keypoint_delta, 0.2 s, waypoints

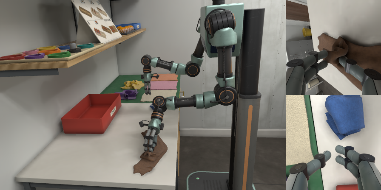R 3 526 1586, 0 100 0, -17 0 -99, 8, tips 0 -13 145, 12 12 147, -12 11 146. L -12 589 936, -28 67 -69, 25 75 62, 22, tips 0 20 145, 12 -19 147, -12 -19 146. Base. Camera 630, -2 32 95, 100 7 0

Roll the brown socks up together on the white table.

R500500500499500495501500504t500499501i500500499m500500500 L500499500499498498501506503t500500500i500501500m500501500
